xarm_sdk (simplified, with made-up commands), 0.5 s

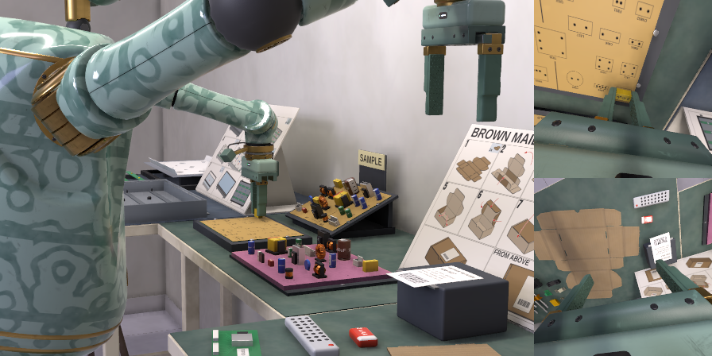R 504 -428 323, 0 0 -100, 0 100 0, 110. L 514 483 41, 0 1 -100, -10 100 1, 24. Base. Camera 26 -1262 374, 28 95 -14, 96 -28 0
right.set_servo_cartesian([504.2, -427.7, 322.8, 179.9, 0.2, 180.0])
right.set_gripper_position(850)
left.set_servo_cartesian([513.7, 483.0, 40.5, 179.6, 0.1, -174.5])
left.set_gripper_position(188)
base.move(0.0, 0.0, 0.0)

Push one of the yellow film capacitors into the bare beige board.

right.set_servo_cartesian([507.2, -425.6, 322.5, 180.0, 0.0, 180.0])
left.set_servo_cartesian([513.3, 484.3, 25.6, 179.7, -0.2, -174.5])
left.set_gripper_position(4)
